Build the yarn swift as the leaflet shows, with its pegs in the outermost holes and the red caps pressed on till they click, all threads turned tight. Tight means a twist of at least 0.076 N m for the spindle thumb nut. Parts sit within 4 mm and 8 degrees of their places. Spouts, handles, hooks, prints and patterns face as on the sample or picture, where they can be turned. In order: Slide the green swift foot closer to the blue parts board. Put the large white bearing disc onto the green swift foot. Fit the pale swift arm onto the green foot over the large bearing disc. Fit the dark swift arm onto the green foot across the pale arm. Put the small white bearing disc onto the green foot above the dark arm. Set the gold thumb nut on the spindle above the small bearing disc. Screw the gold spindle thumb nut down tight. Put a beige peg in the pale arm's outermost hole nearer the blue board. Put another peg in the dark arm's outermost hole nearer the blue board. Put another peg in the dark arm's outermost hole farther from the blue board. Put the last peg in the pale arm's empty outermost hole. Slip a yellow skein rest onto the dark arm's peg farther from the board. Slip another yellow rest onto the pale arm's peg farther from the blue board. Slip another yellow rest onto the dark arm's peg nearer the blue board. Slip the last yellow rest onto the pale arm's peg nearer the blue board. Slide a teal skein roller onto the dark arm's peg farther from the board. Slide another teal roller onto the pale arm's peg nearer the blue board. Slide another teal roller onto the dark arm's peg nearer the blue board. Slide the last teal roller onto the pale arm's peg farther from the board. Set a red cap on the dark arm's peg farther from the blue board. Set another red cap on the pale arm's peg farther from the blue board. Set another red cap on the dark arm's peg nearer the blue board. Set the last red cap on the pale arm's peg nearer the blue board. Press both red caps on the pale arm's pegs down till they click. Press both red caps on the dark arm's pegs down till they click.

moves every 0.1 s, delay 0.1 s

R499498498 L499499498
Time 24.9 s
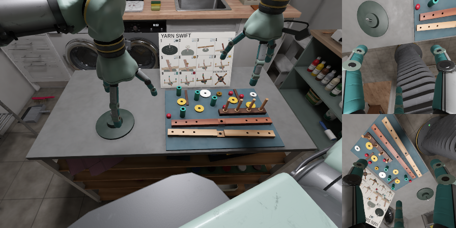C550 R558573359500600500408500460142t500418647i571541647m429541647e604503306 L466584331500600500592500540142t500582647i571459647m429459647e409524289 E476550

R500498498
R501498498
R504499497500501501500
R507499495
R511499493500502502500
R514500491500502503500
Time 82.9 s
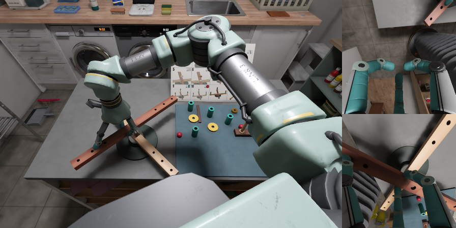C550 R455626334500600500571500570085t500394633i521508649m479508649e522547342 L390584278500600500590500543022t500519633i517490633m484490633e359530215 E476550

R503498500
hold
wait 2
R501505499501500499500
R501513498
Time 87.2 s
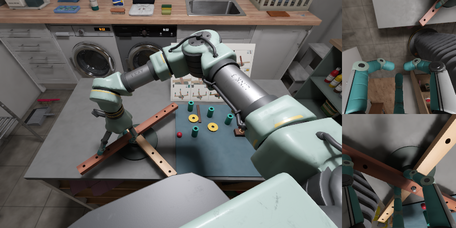C550 R454639334502600500575499566084t500395634i521508649m479508649e519555341 L390584278500600500590500543022t500519633i517490633m484490633e359530215 E476550

R502506499
hold
hold
hold
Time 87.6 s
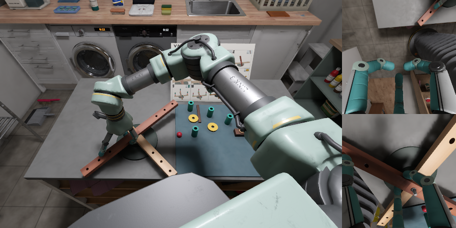C550 R454641334501600501575498566084t500395634i520507648m478508649e519557342 L390584279500600500590500543022t500519633i517490633m484490633e359530216 E476550

R502492499499499500500
R502482499499498501500
R503472499499497501500
R503464499500497501500
R503461499500496501500
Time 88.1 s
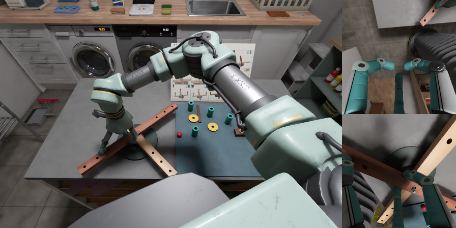C550 R454637334501600500574499568084t500395634i521507649m478508649e521552342 L390584278500600500590500543022t500519633i517490633m484490633e359530215 E476550

R503463498
R502472499
R502483499
R502492499500499500500
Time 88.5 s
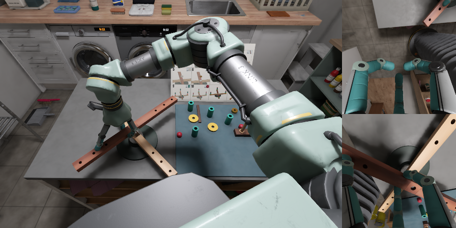C550 R455627334500600500572500570084t500395634i521507649m478508649e522547342 L390584278500600500590500543022t500519633i517490633m484490633e359530215 E476550

hold
hold
hold
R501505500500501499500
R500512500500502499500
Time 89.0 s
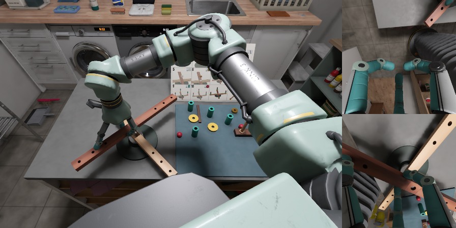C550 R455626334500600500571500571084t500395634i521507649m478508649e522546342 L390584278500600500590500543022t500519633i517490633m484490633e359530215 E476550

R500521500499503498500
R500524500499504498500
R501524500
R501520500
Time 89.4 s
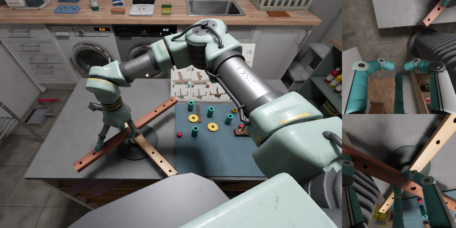C550 R455631334501600499573500569084t500395634i521507649m478508649e520549342 L390584278500600500590500543022t500519633i517490633m484490633e359530215 E476550

R501519499
R501518499
R501518499
R502516499
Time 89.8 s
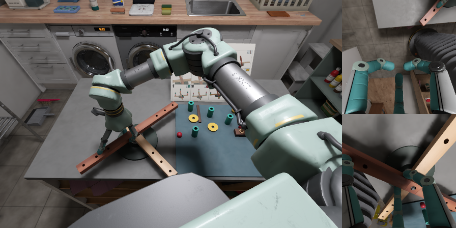C550 R454637334502600499574499567084t500395634i521507649m478508649e519554342 L390584278500600500590500543022t500519633i517490633m484490633e359530215 E476550

hold
R502505499
R501501499
hold
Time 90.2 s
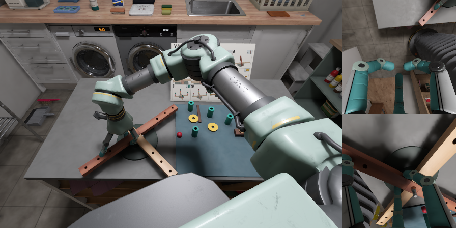C550 R454642334502600499574499568084t500395634i521507649m478508649e519557341 L390584278500600500590500543022t500519633i517490633m484490633e359530215 E476550

hold
hold
Rt500499499i511506500m489506500
hold
Ri511506499m489506499
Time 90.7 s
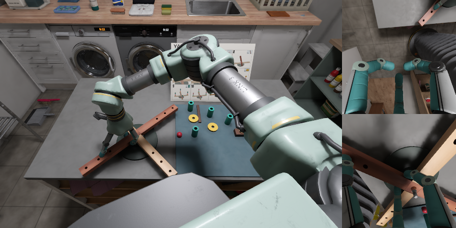C550 R454642334502600499574499567094t500395633i527511648m473511649e519557341 L390584278500600500590500543022t500519633i517490633m484490633e359530215 E476550

Ri505505499m495505499
Ri499503499m501502499
Ri497501500m504500500
Ri493500500m507500500
